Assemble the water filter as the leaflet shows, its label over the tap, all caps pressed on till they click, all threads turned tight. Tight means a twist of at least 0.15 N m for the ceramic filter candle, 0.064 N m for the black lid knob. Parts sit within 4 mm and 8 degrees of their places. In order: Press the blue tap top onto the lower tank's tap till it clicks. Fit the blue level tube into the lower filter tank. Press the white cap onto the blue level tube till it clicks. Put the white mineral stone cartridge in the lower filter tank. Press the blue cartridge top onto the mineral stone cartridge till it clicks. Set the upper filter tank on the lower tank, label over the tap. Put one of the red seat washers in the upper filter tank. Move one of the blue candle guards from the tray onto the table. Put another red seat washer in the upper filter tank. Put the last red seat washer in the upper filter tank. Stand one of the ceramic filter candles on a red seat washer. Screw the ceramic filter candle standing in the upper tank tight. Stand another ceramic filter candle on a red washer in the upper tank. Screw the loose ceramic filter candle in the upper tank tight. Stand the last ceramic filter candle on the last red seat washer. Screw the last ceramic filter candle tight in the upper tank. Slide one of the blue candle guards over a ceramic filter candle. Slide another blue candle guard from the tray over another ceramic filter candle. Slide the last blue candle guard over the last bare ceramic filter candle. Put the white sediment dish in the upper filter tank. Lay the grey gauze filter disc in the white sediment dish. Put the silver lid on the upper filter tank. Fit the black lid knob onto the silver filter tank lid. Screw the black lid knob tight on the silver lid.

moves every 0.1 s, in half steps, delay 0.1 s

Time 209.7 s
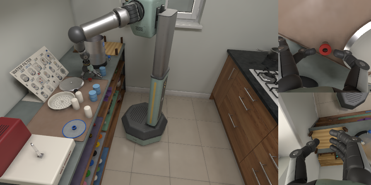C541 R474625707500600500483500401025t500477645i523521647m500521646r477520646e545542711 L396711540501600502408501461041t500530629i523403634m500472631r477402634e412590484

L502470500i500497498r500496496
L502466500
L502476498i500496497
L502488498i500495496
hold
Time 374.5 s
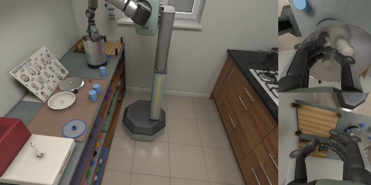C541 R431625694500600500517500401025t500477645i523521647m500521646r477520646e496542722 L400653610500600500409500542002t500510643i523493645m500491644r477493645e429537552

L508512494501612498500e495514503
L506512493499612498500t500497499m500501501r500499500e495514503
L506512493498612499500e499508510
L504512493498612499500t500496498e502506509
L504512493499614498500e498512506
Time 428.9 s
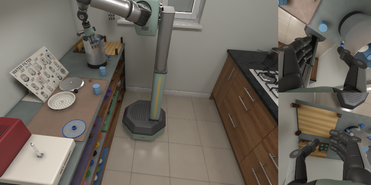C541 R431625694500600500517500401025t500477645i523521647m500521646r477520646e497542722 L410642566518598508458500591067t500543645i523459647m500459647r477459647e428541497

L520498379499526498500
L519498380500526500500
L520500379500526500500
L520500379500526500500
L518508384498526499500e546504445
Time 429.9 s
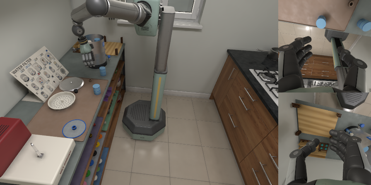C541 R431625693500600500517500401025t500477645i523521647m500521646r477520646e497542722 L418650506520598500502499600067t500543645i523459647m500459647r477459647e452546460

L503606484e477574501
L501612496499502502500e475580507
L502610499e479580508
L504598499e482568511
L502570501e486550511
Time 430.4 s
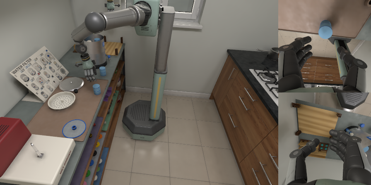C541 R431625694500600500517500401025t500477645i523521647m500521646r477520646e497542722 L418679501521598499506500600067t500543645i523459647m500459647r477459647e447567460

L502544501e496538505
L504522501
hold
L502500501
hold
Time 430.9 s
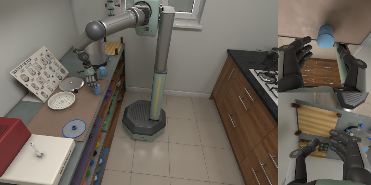C541 R431625693500600500517500401025t500477645i523521647m500521646r477520646e497542722 L418691501520598499505500600067t500543645i523459647m500459647r477459647e445575461

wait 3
L502498501
hold
hold
L502502501
L502518501
L504534501
L504542501
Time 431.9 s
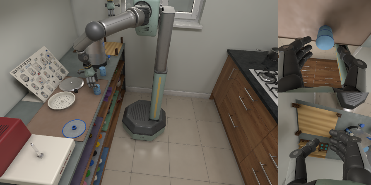C541 R431625694500600500517500401025t500477645i523521647m500521646r477520646e497542722 L418694502521598499506500600067t500543645i523459647m500459647r477459647e445576462

L504542501
L502530501
L502516499
hold
L502500499
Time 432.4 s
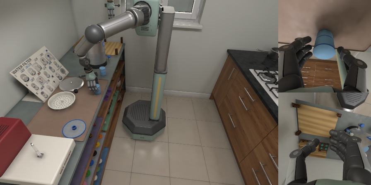C541 R431625694500600500517500401025t500477645i523521647m500521646r477520646e497542722 L419702502521598499505500600067t500543645i523459647m500459647r477459647e443581464

Lt500498500i500502500m500502500r500502500
Lt500495500i500505500m500505500r500505500
Lt500491500i500509500m500509500r500509500
Lt500489500i500511500m500511500r500511500
Lt500495500i500502500m500502500r500502500
Lt500485497i500507499m500508499r500508499
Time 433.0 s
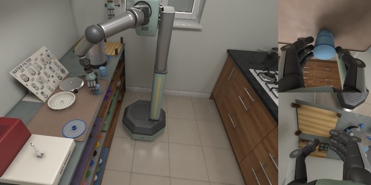C541 R431625694500600500517500401025t500477645i523521647m500521646r477520646e497542722 L418702502520598499505500600053t500536645i523466647m500466647r477466647e443581464

Lt500474492i500512497m500514497r500512497
Lt500467488i500517496m500520495r500517496
Lt500473490i500512497m500522494r500513496
Lt500475491m500524494r500514496
Lt500479494i500509499m500520496r500512498
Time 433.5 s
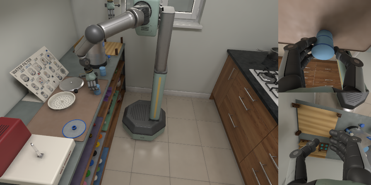C541 R431625694500600500517500401025t500477645i523521647m500521646r477520646e497542722 L419702502520598499505500600048t500530644i523473646m500464647r477472646e443581464

Lt500481495i500508499m500519497r500510498
Lt500483496i500507499m500518497r500509499
L502496501t500485496i500505499m500516497r500507498
L502484501t500486496i500504499m500514497r500506498
L501472498t500487497i500503499m500513498r500505499
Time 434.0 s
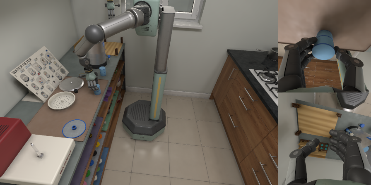C541 R431625693500600500517500401025t500477645i523521647m500521646r477520646e497542722 L419702502520598499506500600049t500531644i523473646m500465647r477473646e443581464

L502466499t500488497i500502499m500515497r500504499
L504466501
L502478501
hold
hold
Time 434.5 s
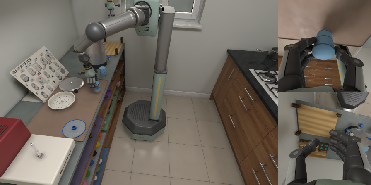C541 R431625693500600500517500401025t500477645i523521647m500521646r477520646e497542722 L419695502520598499505500600049t500531644i523473646m500465647r477472646e445577462

hold
Lt500487497i500504500m500516497r500505499 B500501499
B499505491
B498512475
Li500503499 B497521458
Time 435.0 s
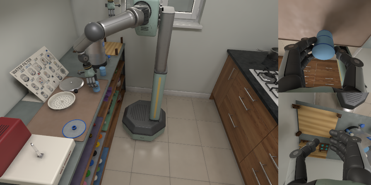C541 R433625694500600500515500401025t500477645i523521647m500521646r477520646e498542721 L417695503520598498507500600049t500531645i523473646m500465647r477472646e444577462

B496528446
Lt500488497m500515497r500504499 B495532438
B495532437
B495531439
B496526448
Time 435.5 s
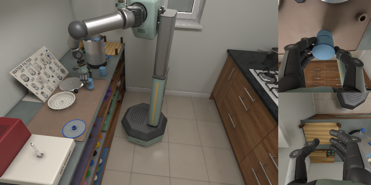C541 R460624695500600501493501400025t500477645i523521647m500521646r477520646e528542709 L403695512519598494529500596049t500531645i523473646m500465647r477472646e421577467

B497520459
B498512476
hold
hold
hold
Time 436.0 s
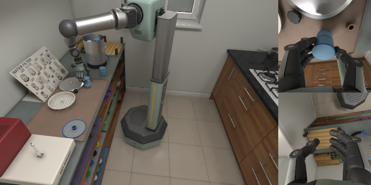C541 R472625694500600501483501401025t500477645i523521647m500521646r477520646e544542699 L396695518519598492539500592049t500531645i523473646m500465647r477472646e407577472

hold
hold
hold
hold
hold
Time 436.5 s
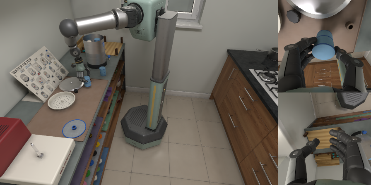C541 R472625695500600500483500401025t500477645i523521647m500521646r477520646e544542699 L396695519519598492539500592049t500531645i523473646m500465647r477472646e408577472

hold
L502488508500502500500
L503476518500504500500
L504456534500508500500
L506436548500510500500
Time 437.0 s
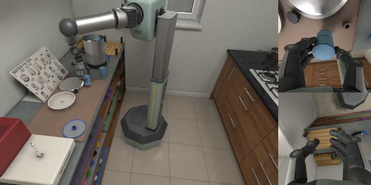C541 R472625695500600500483500401025t500477645i523521647m500521646r477520646e544542699 L396691521519598492540500591049t500531645i523473646m500465647r477472646e407576473

L505416562500514500500
L506406572500516500500e480452549
L506402578500516500500e479434565
L506400576498516500500e484418571
L506400574500516498500e492418573
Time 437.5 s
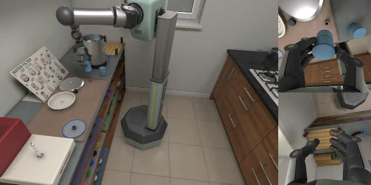C541 R472625695500600500483500401025t500477645i523521647m500521646r477520646e544542699 L397667540517598489553500585049t500531645i523473646m500465647r477472646e403564483

L506402576500516498500e498418578
L506402574500516500500e504424576
L506402574500516500500e514418575
L506404572500516498500e522422577
L506404576500518500500e532420581
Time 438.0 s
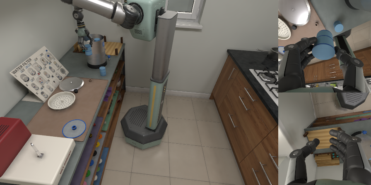C541 R472625695500600500483500401025t500477645i523521647m500521646r477520646e544542699 L398640561515598486566500576049t500531645i523473646m500465647r477472646e404541502

L506416576500518500500e534432580
L506430574500516500500
L506448576500516498500e530464583
L506466578502518498500e537468590
L504486578502518500500
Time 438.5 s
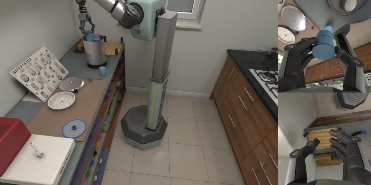C541 R472625695500600500483500401025t500477645i523521647m500521646r477520646e544542699 L400621583513598484577500564049t500531645i523473646m500465647r477472646e412525524

L504500580500518502500
L506514578500518500500
L506526580502518500500
L503538570502516500500
L505548556500514500500
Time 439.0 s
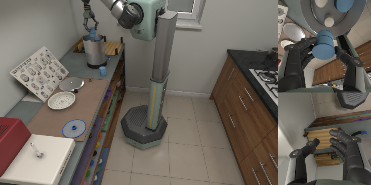C541 R472625695500600500483500401025t500477645i523521647m500521646r477520646e544542699 L401625605510598482587500549049t500531645i523473646m500465647r477472646e420526548

L504560532
L502560508502502502500e485548519
L502538496
L500510492
hold
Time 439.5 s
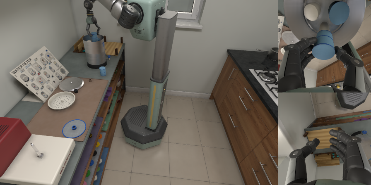C541 R472625695500600500483500401025t500477645i523521647m500521646r477520646e544542699 L401638612509598481589500545049t500531645i523473646m500465647r477472646e420537558

hold
hold
hold
hold
hold
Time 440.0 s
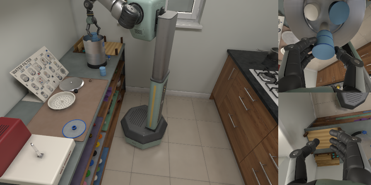C541 R472625695500600500483500401025t500477645i523521647m500521646r477520646e544542699 L401638612509598482589500545049t500531645i523473646m500465647r477472646e420537558

hold
hold
L502498496
hold
L502506496502500502500
L504518494502500504500
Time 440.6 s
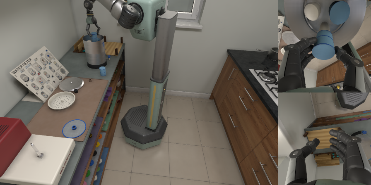C541 R472625695500600500483500401025t500477645i523521647m500521646r477520646e544542699 L401638612509598482589500545049t500531645i523473646m500465647r477472646e420537557

L504526492502500504500
L504528494
L502534496502500502500
L502544496
L502552496
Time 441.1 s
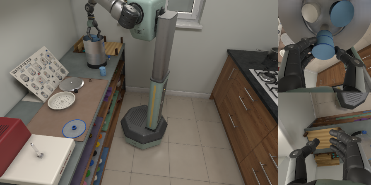C541 R472625695500600500483500401025t500477645i523521647m500521646r477520646e544542699 L401645611507598483589502545049t500531645i523473646m500465647r477472646e417540556

L502554498
L500546496
L500534496
L502520496
L502512496
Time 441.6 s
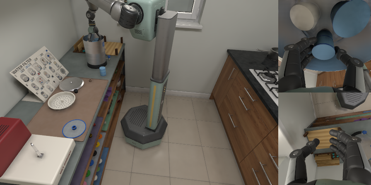C541 R472625695500600500483500401025t500477645i523521647m500521646r477520646e544542699 L401658611506598483589502545049t500531645i523473646m500465647r477472646e416548559

hold
L502502496
Lt500487498m500516497r500504500
hold
Lt500487497
Lt500493499i500502500m500508499r500502500
L502500496t500500499i500500501m500500501r500500499
L502498496t500501500i500499500m500499500r500499500
hold
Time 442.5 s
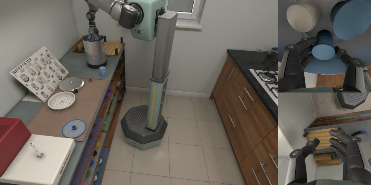C541 R472625695500600500483500401025t500477645i523521647m500521646r477520646e544542699 L402659611506598484589502545051t500533645i523473646m500464647r477472646e415549559

Lt500501500i500499499m500499499r500499500
Lt500501500i500498500r500498500
Lt500505500i500494500m500495500r500494500
Lt500506500i500490501m500496500r500492500
Lt500505500i500492501m500497500
Lt500502500m500500499r500496500
L502484498i500499500m500502500
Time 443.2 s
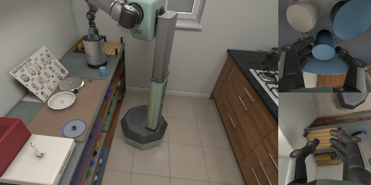C541 R472625695500600500483500401025t500477645i523521647m500521646r477520646e544542699 L402659611506598484589502545061t500538645i523464647m500460647r477464646e415549559

L502460498m500503500
L502428496
L502398496t500501500i500499500m500501500r500499500
L507414484500480500500t500505500i500495500m500497500r500495500
L516454469500452498500m500496500
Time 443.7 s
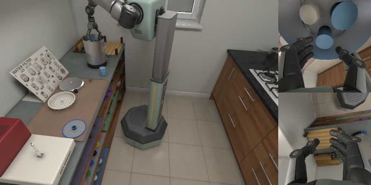C541 R472625695500600500483500401025t500477645i523521647m500521646r477520646e544542699 L401645611506598484589502545059t500538645i523463647m500462647r477463646e417540556

L518490455500432498500
L516504451500426498500
L518506451500422498500
L522504451500422498500
L524504451500422498500
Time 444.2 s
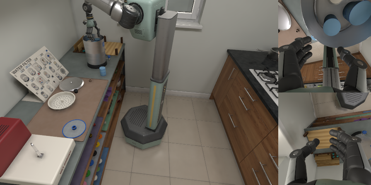C541 R472625695500600500483500401025t500477645i523521647m500521646r477520646e544542699 L406640601515598491548501588067t500543645i523459647m500459647r477459646e408541538

L524504453500424498500
L522504453500424500500
L522506453500424500500
L522506451502422498500
L522506451502422498500e496522418
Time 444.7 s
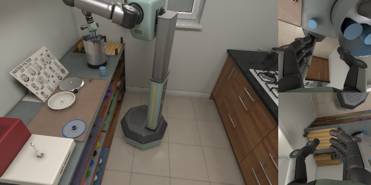C541 R472625695500600500483500401025t500477645i523521647m500521646r477520646e544542699 L412641589518598504476501597067t500543645i523459647m500459647r477458646e401549514

L522504453502422500500
L522504455500424500500
L522514457500428498500
L520526461502436500500
L516542467502448500500
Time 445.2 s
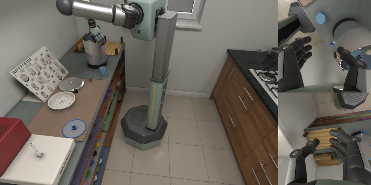C541 R472625695500600500483500401025t500477645i523521647m500521646r477520646e544542699 L417644577511598517417500556067t500543645i523459647m500459647r477458646e401555494

L511558475500460500500
L509580482500472500500e496540494
L507596488500482500500
L504606494500490500500
L502614496
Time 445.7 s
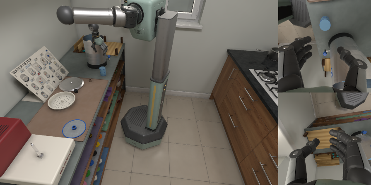C541 R472625695500600500483500401025t500477645i523521647m500521646r477520646e544542699 L420663571505598520403500524067t500543645i523459647m500459647r477458646e401567489

L502608496
L502596496e501554514
L502568498
L502542498
L502520498
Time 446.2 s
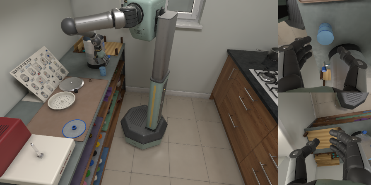C541 R472625695500600500483500401025t500477645i523521647m500521646r477520646e544542699 L420690571505598520403500522067t500543645i523459647m500459647r477458646e401583493

L500506498
hold
hold
L502516496
L502536496
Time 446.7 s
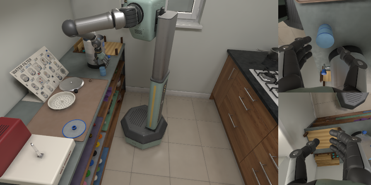C541 R472625695500600500483500401025t500477645i523521647m500521646r477520646e544542699 L420693571505598520403500522067t500543645i523459647m500459647r477458646e401584493

L502542496
L500538496
L500528496
L502516496
hold
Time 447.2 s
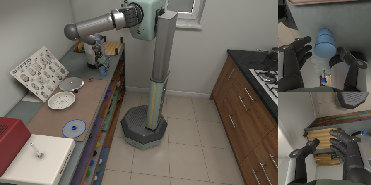C541 R472625695500600500483500401025t500477645i523521647m500521646r477520646e544542699 L420703570505598520403500523067t500543645i523459647m500459647r477458646e402590494

L502500498
Lt500498500i500502500m500502500r500502500
Lt500494500i500505500m500505500r500505500
Lt500491500i500509500m500509500r500509500
Lt500489500i500511500m500511500r500511500
Lt500496500i500502500m500502500r500502500
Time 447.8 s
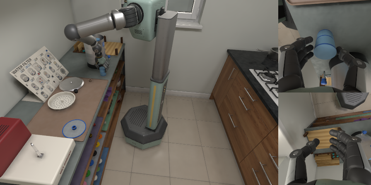C541 R472625695500600500483500401025t500477645i523521647m500521646r477520646e544542699 L420703570505598520403500522056t500538645i523464647m500464647r477464646e402591494

Lt500485497i500507499m500507499r500507499
Lt500474492i500512497m500514497r500512497
Lt500468488i500516496m500520495r500516496
Lt500472490m500523495
Li500515497m500526494r500512498
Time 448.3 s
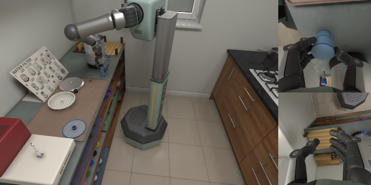C541 R472625695500600500483500401025t500477645i523521647m500521646r477520646e544542699 L420703570505598520403500522048t500530644i523472646m500464647r477473645e402591494

Lt500476492i500513497m500525494r500511498
Lt500478494i500512498m500523495r500509499
Lt500480495i500510498m500522496r500508499
Lt500482495i500509498m500520496r500506499
L500490498t500483495i500507498m500518496r500505499
L500478498t500484496i500506499m500516497r500504499
L500458500t500485496i500505499r500503499
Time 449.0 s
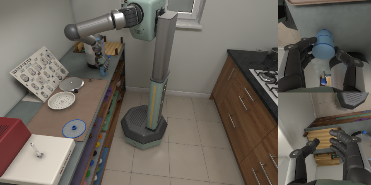C541 R472625695500600500483500401025t500477645i523521647m500521646r477520646e544542699 L420702570505598520403500522049t500531644i523473646m500465647r477474646e402591494

L500440500500498500500t500485497e494464496
L496418506500492500500t500486497e492450498
L493402514500486500500e492444500
L487388521500480500500i500505499r500503500e494442504
L485378523500474500500e494434508
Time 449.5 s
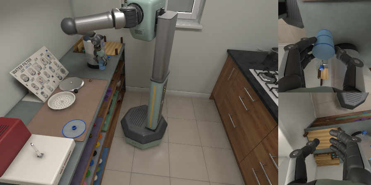C541 R472625695500600500483500401025t500477645i523521647m500521646r477520646e544542699 L419684572503598521401500517049t500531645i523472646m500465647r477473646e400580493

L483376525500472500500e497428514
L483378525500474500500
L483376527500474500500
L483376527498472500500t500486497i500504499m500515497r500502499e505426524
L481384529500470500500e511414525
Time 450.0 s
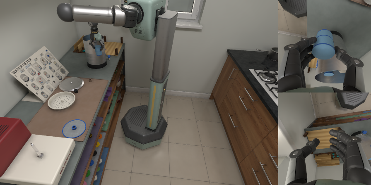C541 R472625695500600500483500401025t500477645i523521647m500521646r477520646e544542699 L414650579498598521400500492049t500531645i523472646m500465647r477473646e400561495

L481400529500470500500t500487497e517410527
L480416531500468500500e520418535
L478434533500464500500e520432541
L476456537500462500500t500486497i500505499m500516497r500503500e516448547
L472474541500458500500e509468554
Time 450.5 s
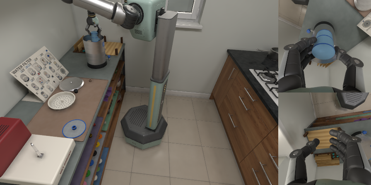C541 R472625695500600500483500401025t500477645i523521647m500521646r477520646e544542699 L408625588492598519407500462049t500531645i523472646m500465647r477473646e405539503

L470494542500456500500e501492560
L470510544502454500500e503496564
L468522546502452502500e508494572
L466526548500452502500e508504576
L468530548500450500500e504520578
